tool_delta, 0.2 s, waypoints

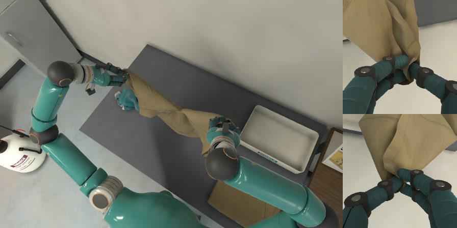R 100 668 243, 17 72 67, -97 0 24, 0, tips 0 -5 144, 12 4 147, -12 6 146. L -242 673 447, 55 73 41, -60 0 80, 0, tips 0 19 143, 12 4 145, -12 3 143. Base. Camera 1170, -9 92 39, 99 10 0

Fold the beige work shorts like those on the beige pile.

R514509487499502500500t500527482i500475485m500478487 L516492484500501500500t500475488i500520487m500516490
